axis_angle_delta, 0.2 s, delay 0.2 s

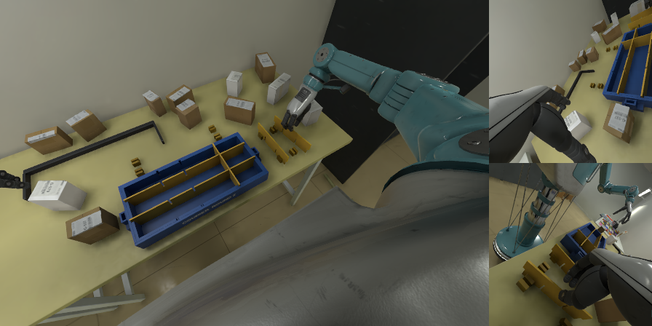R 434 -437 76, 0 0 -100, -13 99 0, 16, tips 15 31 124, 21 62 125, 4 62 125. L 468 310 216, 0 0 -100, -86 50 0, 96, tips 15 12 123, 21 -106 124, 4 -106 125. Base. Head -31 58. Camera 109 -36 604, 45 -27 -85, -52 -86 0

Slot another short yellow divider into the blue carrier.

right position: 0.1 0.0 -2.8; rotation: -0.87 -0.43 0.23 0.1; gripper: 0.5; thumb: 0.1 0.9 -0.3; index: 0.0 -0.5 -0.2; middle: 0.0 -0.2 -0.1
left position: 0.0 0.0 0.0
base: 0.0 0.0 0.0
